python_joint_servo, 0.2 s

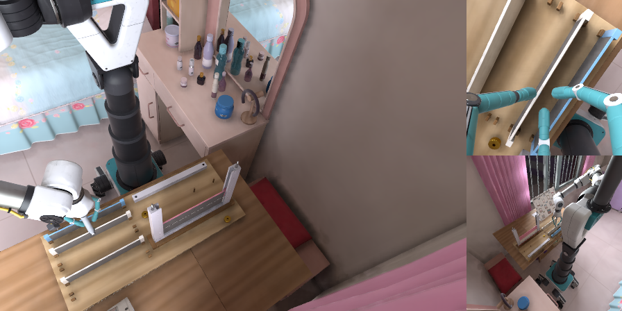R joints 85 64 -123 115 -111 58 59, 338 -273 103, 0 0 -100, -100 1 0, 24, tips 0 -18 200, 16 9 199, -16 9 200. Torso joints 483. Base. Camera 804 -235 1109, -38 41 -83, 56 81 15
arm.servo_j([1.477, 1.116, -2.145, 2.012, -1.943, 1.007, 1.026])
arm.gripper.move(0.024)
arm.move_thumb(0.000, -0.018, 0.200)
arm.move_index(0.016, 0.009, 0.199)
arm.move_middle(-0.016, 0.009, 0.200)
torso.move(0.483)
base.move(0.000, 0.000, 0.000)

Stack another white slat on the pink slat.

arm.servo_j([1.453, 1.111, -2.148, 1.988, -1.958, 0.985, 1.021])
arm.move_thumb(0.000, -0.019, 0.200)
arm.move_index(0.015, 0.009, 0.199)
arm.move_middle(-0.015, 0.010, 0.200)
